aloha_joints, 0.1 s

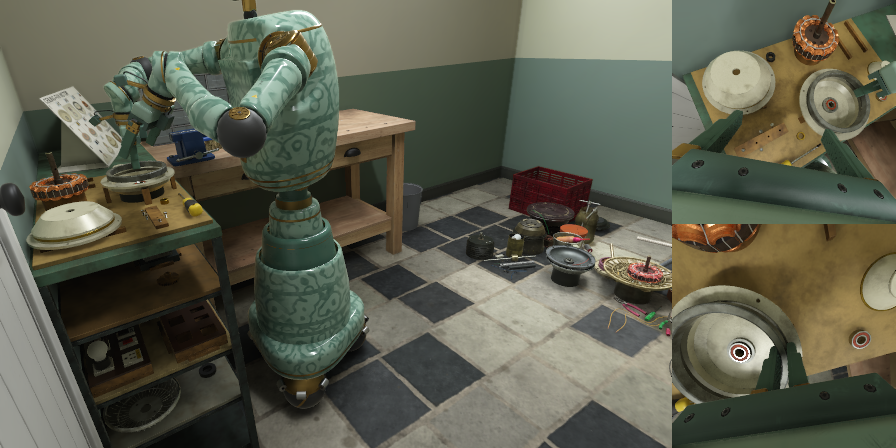R joints 91 36 -95 111 109 -101 -70, 447 -131 909, 6 -1 -100, -4 -100 1, 11. L joints 65 46 -55 137 89 -105 -105, 441 117 1011, 47 -34 -82, -59 -81 1, 110. Torso joints 310. Base. Camera 502 1223 1237, -43 -80 -42, -87 49 -5
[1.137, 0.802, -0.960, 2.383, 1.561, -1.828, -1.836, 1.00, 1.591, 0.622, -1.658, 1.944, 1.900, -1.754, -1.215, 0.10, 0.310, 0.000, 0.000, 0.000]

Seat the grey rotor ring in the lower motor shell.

[1.137, 0.802, -0.960, 2.384, 1.561, -1.828, -1.836, 1.00, 1.591, 0.617, -1.658, 1.933, 1.910, -1.758, -1.221, 0.00, 0.310, 0.000, 0.000, 0.000]
